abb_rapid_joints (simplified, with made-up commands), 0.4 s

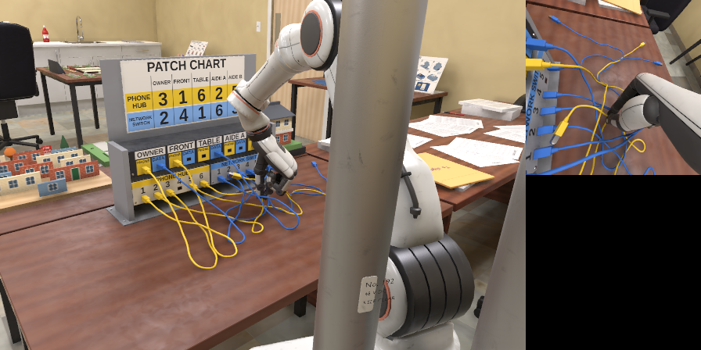R joints -7 30 89 -45 70 103, 708 6 53, 23 26 -94, -12 -95 -30, 0, tips 21 60 177, 23 76 179, 9 62 99, -14 57 88, -30 57 80. Torso joints 369. Base. Camera -304 305 508, 90 -26 -36, -27 -96 2
MoveAbsJ [-6.7,29.5,89.4,-44.8,69.6,102.8], v10, fine, tool0;
g_MoveTo 0.0;
Set_thumb [20.7,59.5,177.1];
Set_index [23.0,75.9,179.1];
Set_middle [9.2,61.7,98.5];
Set_ring [-13.9,57.4,88.3];
Set_little [-29.8,56.7,79.6];
Set_torso [369.4];
Set_base [0.0,0.0,0.0];

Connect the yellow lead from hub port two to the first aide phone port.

MoveAbsJ [-6.5,28.7,89.3,-44.9,70.5,101.9], v30, fine, tool0;
Set_thumb [22.8,81.5,169.0];
Set_index [26.9,52.9,170.4];
Set_middle [9.2,61.5,91.8];
Set_ring [-13.8,58.7,82.0];
Set_little [-29.7,57.9,75.6];
